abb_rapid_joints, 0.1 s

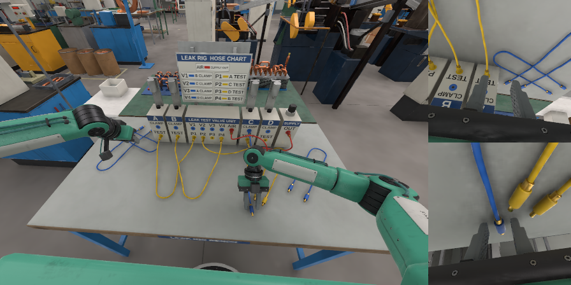R joints 57 33 -81 102 93 -101 -114, 405 -124 839, -57 -3 -82, 6 -100 0, 34. L joints 103 73 -112 121 64 -61 54, 573 376 1007, 50 -1 -87, 1 100 0, 35. Torso joints 669. Base. Camera 136 7 1462, 70 5 -71, 7 -100 0
T_ROB_R: MoveAbsJ [57.3,33.2,-81.0,101.8,93.1,-101.1,-113.8], vmax, fine, tool0;
T_ROB_R: g_MoveTo 34.1;
T_ROB_L: MoveAbsJ [103.5,73.4,-111.9,120.6,64.3,-60.6,54.4], vmax, fine, tool0;
T_ROB_L: g_MoveTo 34.6;
Set_torso [668.9];
Set_base [0.0,0.0,0.0];

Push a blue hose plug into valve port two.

T_ROB_R: MoveAbsJ [57.0,33.2,-81.1,101.9,92.7,-100.7,-113.8], vmax, fine, tool0;
